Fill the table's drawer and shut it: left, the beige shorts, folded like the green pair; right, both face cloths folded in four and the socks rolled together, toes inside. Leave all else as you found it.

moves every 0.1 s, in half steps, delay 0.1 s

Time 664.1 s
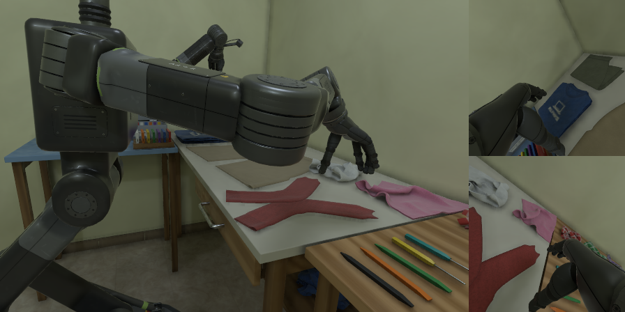C515 R568545410500600500596500526096t515488623i521606624m504606625r487607622l472604602e511506332 L477490596498599517509517402096t515512623i521394624m504394625r487393622l472396602e418494551

R503500497 B522491557
B525490567
B527490574
B529489578
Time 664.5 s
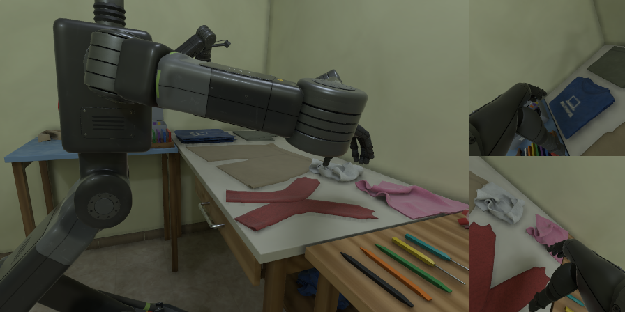C515 R577546433500600500591500541096t515488623i521606624m504606625r487607622l472604602e532506347 L457490602496599516524517405096t515512623i521394624m504394625r487393622l472396602e406494548

B529489578
B529489578
L502496496502500501500 B527489573
B525490567
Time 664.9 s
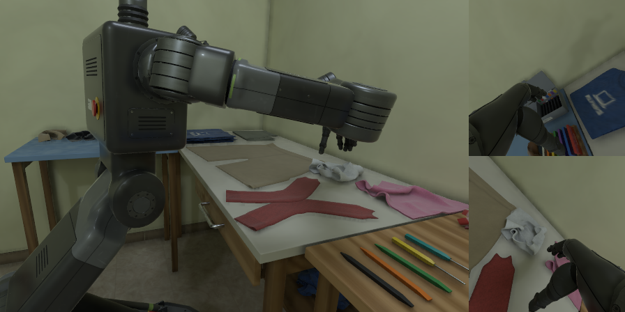C515 R581546468500600499580501561096t515488623i521606624m504606625r487607622l472604602e557506374 L426490606492599515545517412096t515512623i521394624m504394625r487393622l472396602e389494542

B521491556
B517493546
L495496496 B513495534
B508497520
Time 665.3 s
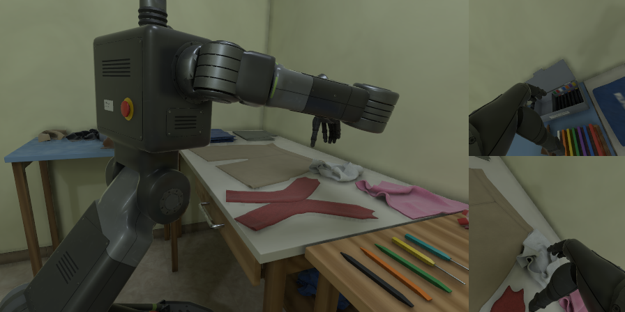C515 R579546495500600499568501573096t515488623i521606624m504606625r487607622l472604602e572506398 L403490605489598514559518422096t515512623i521394624m504394625r487393622l472396602e377494534

hold
hold
hold
hold
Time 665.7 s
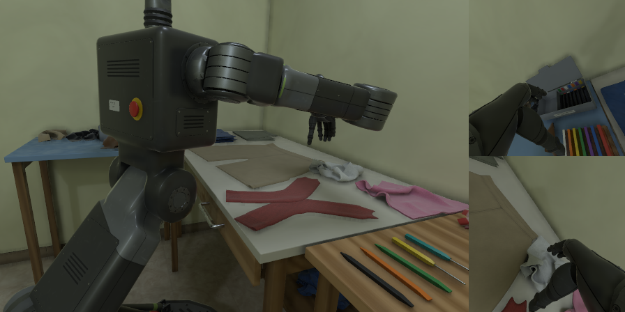C515 R578546500500600499565500576096t515488623i521606624m504606625r487607622l472604602e574506404 L398490604489598513562518424096t515512623i521394624m504394625r487393622l472396602e375494533

hold
R504500506t500501500i500499500m500498500r500498500l500499501 L526500486498506499500t500499500i500501500m500502500r500502500l500501501e495488498
R504498515t500507501i500493501m500493500r500493500l500495503 L546504471498512499500t500493501i500507501m500507500r500507500l500505503e487480494
R504496520t500511501i500488501m500488500r500488500l500492504 L559506463498516499500t500489501i500512501m500512500r500512500l500508504e489478495
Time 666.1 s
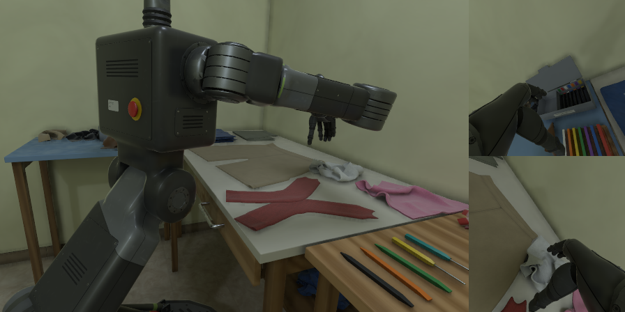C515 R578546501500600499565501576096t515488623i521605624m504606625r487606622l472604602e574506404 L400491603489599513561517423096t515512623i521395624m504394625r487394622l472396602e375493533

R507498519t500508501i500491501m500488500r500488500l501492504 L559508463496518498500t500492501i500509501m500512500r500512500l500508504e495482498
R506500520t500506500i500495500m500495500r500495500l501493503 L564508461495518498500t500494500i500505500m500505500r500505500l501507503e500482500
R506500520500498500500t500501500i500500499m500501500r500497500l500498501 L565510459495518498500t500499500i500500499m500499500r500504500l500502501e504484502
R505498522t500510501i500496500m500499500r500498500l500498501 L567510458496520498500t500490501i500504500m500501500r500502500l500502501e507488503
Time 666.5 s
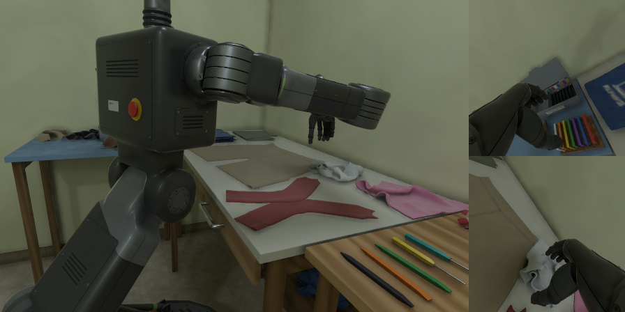C515 R580546506500600499565501576079t515499624i521594626m504593625r488593622l473595607e573506408 L413493596491599512552515416079t515501624i521406626m504407625r488407622l472405607e373489532

R508498521t500503500i500498500m500497500 L566510455496520498500t500497500i500502500m500503500e511492505
R508500521t500508501i500495501m500497500 L567512454495520498500t500492500i500505501m500503500e516494507
R506500520t501516499i500490500m500495500 L570514453495520498500t500484499i500510500m500505500e520494509
R505502522503498499500t500498500i500501500m500499500 L571516451495520498500t500503500i500499500m500501500e522498510
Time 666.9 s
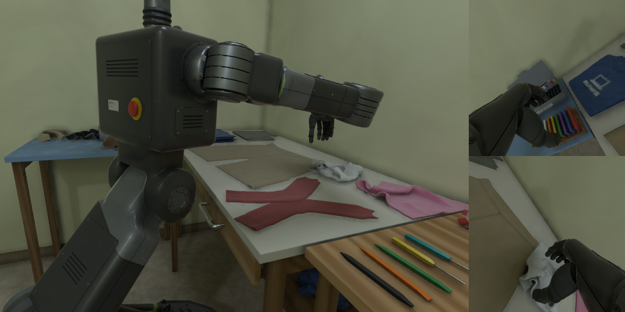C515 R581546511500600499565501576071t515505625i521590626m504592625r488591622l472593608e571506413 L427496587494599510539512409071t515495625i521410626m504408625r488408622l472407608e375487533

R505502522i500504500 L570516448495522498500i500496500e522500510
R508502521 L569516446494522499500t500510500
R505500522t500496499 L569518446496522500500e528494511
R505502522 L570520444495522498500e523486508
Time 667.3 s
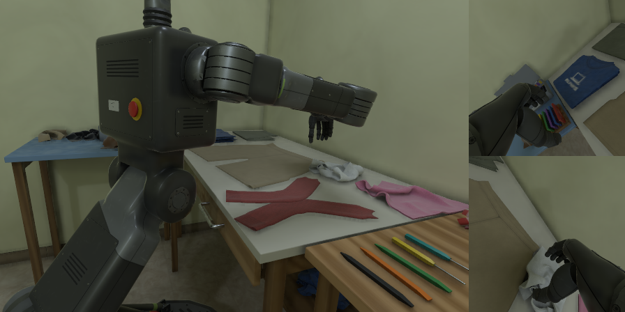C515 R582547516500600500564500577071t515504625i521590626m504590625r488591622l472593608e570506418 L441500577496600507525508404072t515496625i521410626m504410625r488409622l472407608e380487535

R505502522500498500500 L566520442495524498500e517482506
R506504520 L565520439495524498500e527490508
R506502520 L566520438495524498500e533500510
R507504519 L564524437495524498500e529492509
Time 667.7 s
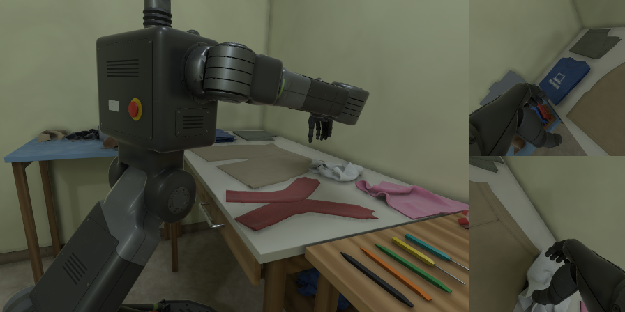C515 R583548521500600499563501577072t515503624i521591626m504590625r488591622l472593608e568506423 L456505566498600504509505400072t515497625i521409626m504410625r488409622l472407608e385484536

R506504520 L561524433495524498500e530488507
R507506519501498498500 L557524432496522498500e532490508
R505504518 L556524429496522498500
R506506516 L556526425498522499500
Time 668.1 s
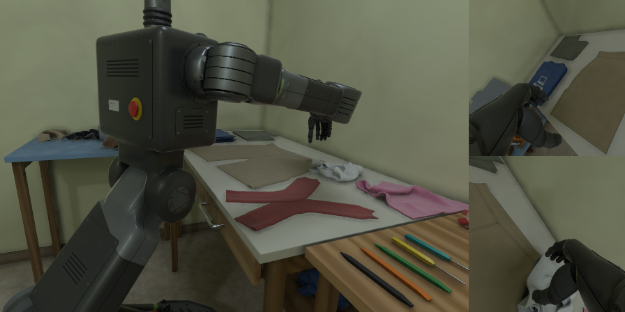C515 R585549526500600500563500578072t515503624i521591626m504590625r488591622l472593608e565506427 L469510553500600501492501400072t515497625i521409626m504410625r488409622l472407608e391483538

R505504518 L559526419498522499500e551488508
R506506516 L559526415500522500500e557482506
R504506515502498501500 L559526408500522500500e568486505
R505506513 L559528404500522500500e577478500
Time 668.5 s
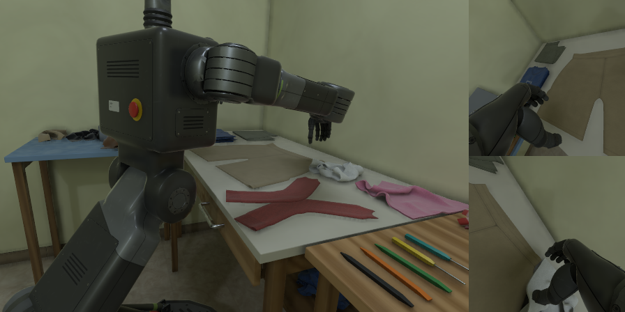C515 R586551530500600500563500578072t515503624i521591626m504590625r488591622l472593608e562506432 L481516537500600501476500403072t515497625i521409626m504410625r488409622l472407608e402481540

R502508514 L560532402498522499500e584478494
R503506512 L557528403498520499500
R503508512500498500500 L556532400498522499500
R504506511 L555532404500522500500e592484482
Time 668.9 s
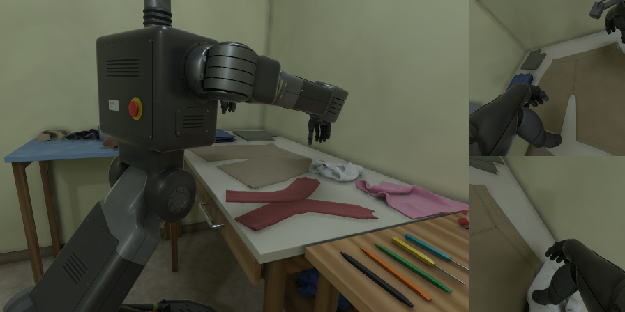C515 R587553533500600500562500579072t515503624i521591626m504590625r488591622l472593608e560506435 L493523518500600500462500408072t515497625i521409626m504410625r488409622l472407608e419478540

R504506511 L554534406500522500500e591484473
R503506508501500498500 L550534409500520500500e590496471
R503508508 L546536413500520500500
R500512509 L544538419500520500500
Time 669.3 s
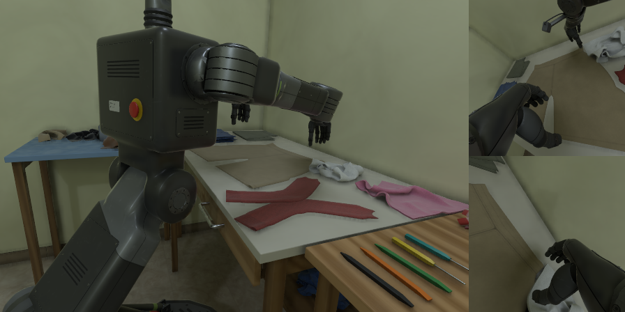C515 R588555535500600500561500579072t515503624i521591626m504590625r488591622l472593608e557506438 L505530498500600500448500414072t515497625i521409626m504410625r488409622l472407608e439476535

R500514509 L539538423498520499500
R500516509 L536538431499520497500
R501516507 L531540437501520498500
R502518505 L528542443500518500500e546522472
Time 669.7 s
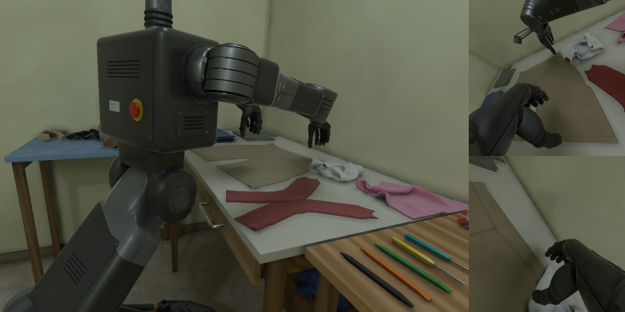C515 R588558538500600500561500579072t515503624i521591626m504590625r488591622l472593608e554507441 L514538483500600500437500423072t515497625i521409626m504410625r488409622l472407608e454481528

R499518506 L525544450500518500500
R499520506 L521544459498518499500e525538483
R499520506 L515546467499518497500e515544491
R500518504 L509544476499516497500
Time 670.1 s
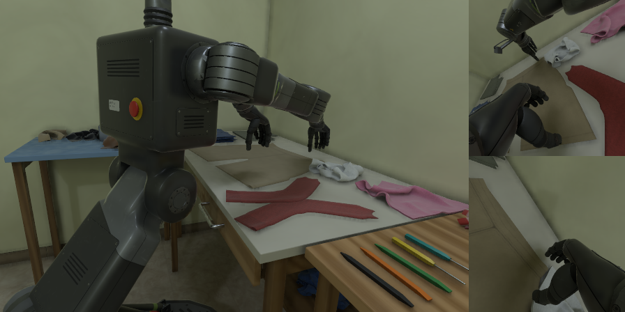C515 R589563539500600500561500579072t515503624i521591626m504590625r488591622l472593608e551508445 L520548472499600500427500432072t515497625i521409626m504410625r488409622l472407608e462487523

R498516504 L506546483500514500500
R499518502 L504552486500510500500
R499518502 L504558491
R499516502 L501564494500502500500
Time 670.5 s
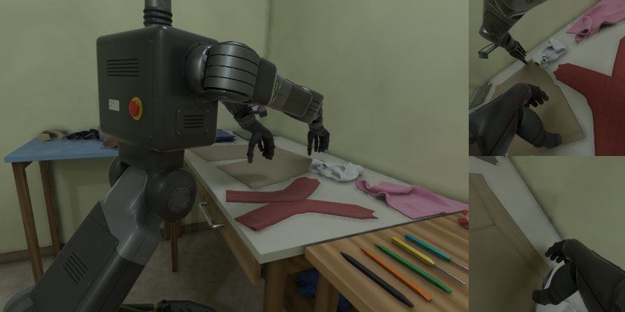C515 R589567540500600500561500579072t515503624i521591626m504590625r488591622l472593608e547509448 L522558468500600500420500440072t515497625i521409626m504410625r488409622l472407608e464494521

R497514501 L500562496500502500500e505534494
R498508499 L499538497
hold
hold
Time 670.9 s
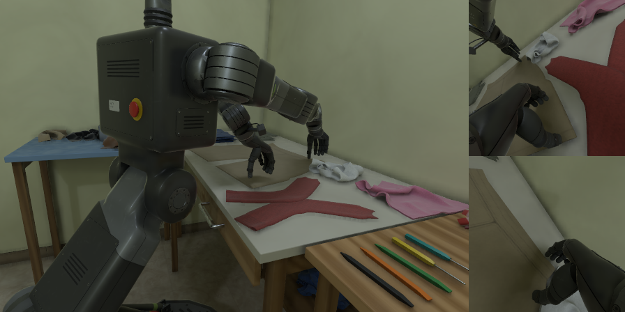C515 R590571541500600500561500579072t515503624i521591626m504590625r488591622l472593608e544510450 L522570468500600500419500441072t515497625i521409626m504410625r488409622l472407608e466501520

hold
L498498499
hold
L497500501
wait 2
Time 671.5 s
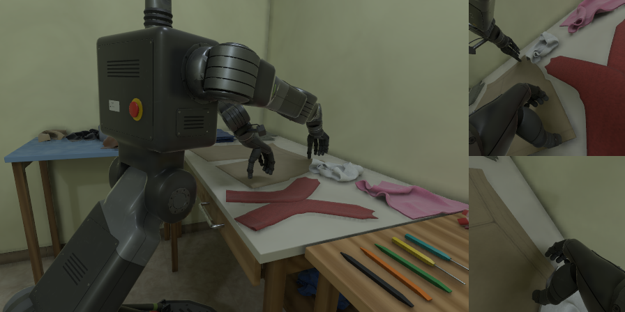C515 R590570541500600500561500579072t515503624i521591626m504590625r488591622l472593608e544510450 L522570468500600500420500441072t515497625i521409626m504410625r488409622l472407608e466501520

hold
R496498498 L498500499
R495502496 L500504500
R495506496 L504508502
R496508494 L504508500
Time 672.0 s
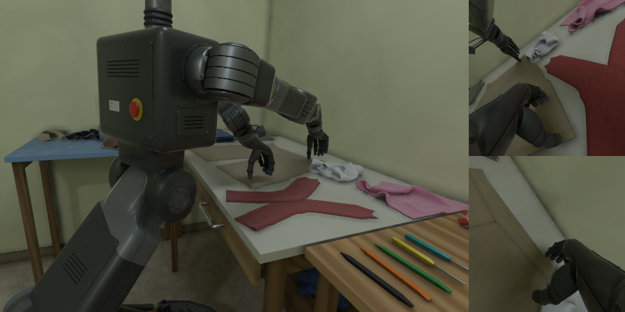C515 R589571541500600500561500579072t515503624i521591626m504590625r488591622l472593608e544510450 L522571468500600500420500441072t515497625i521409626m504410625r488409622l472407608e465501520

R495508498 L504508500
R495508496 L503510499
R495508496 L503510499
R496506494 L505510498
